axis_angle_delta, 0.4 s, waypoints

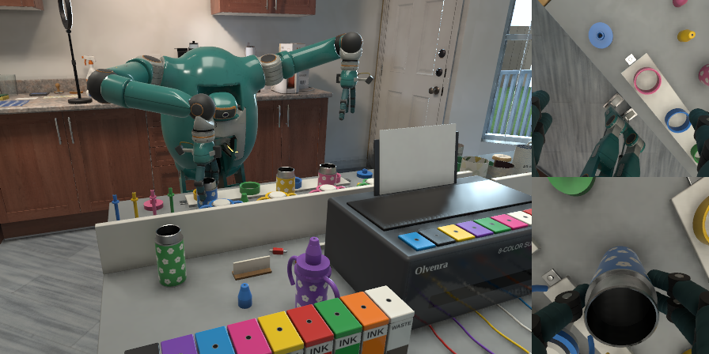R 520 -158 92, 0 0 -100, -84 54 0, 50, tips 0 -34 145, 12 33 147, -12 33 147. L 362 397 250, 0 0 -100, 71 -70 0, 126, tips 0 75 145, 12 -74 147, -12 -74 147. Base. Camera 1478 -375 491, -87 36 -35, 38 92 0

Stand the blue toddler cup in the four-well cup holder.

right position: 0.0 0.0 0.7; gripper: 3.4; thumb: 0.0 2.8 -0.9; index: 0.0 -2.2 -0.6; middle: 0.0 -2.2 -0.6
left position: 0.0 0.0 0.0
